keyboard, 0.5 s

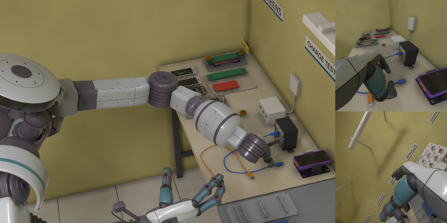R -4 981 944, 33 -8 94, 94 -5 -34, 119, tips 21 -14 152, 30 130 154, 6 130 155. L 296 1433 1460, 43 90 11, 25 0 -97, 15, tips 24 -33 133, 26 -83 136, 9 -54 93. Base. Camera 1483, -4 63 78, 100 7 0

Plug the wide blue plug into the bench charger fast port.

L> d31 f39 w1 i2 l7 x2 index 0 2 0
